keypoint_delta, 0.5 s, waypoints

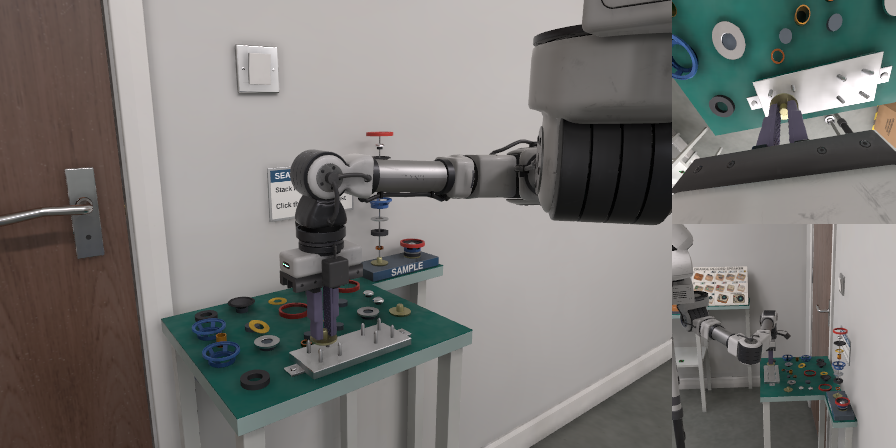R -24 301 647, 0 100 0, 83 0 56, 12. Base. Camera 354, 0 22 98, 100 2 0

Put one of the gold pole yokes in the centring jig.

R500522501488501492513501508 B500500500
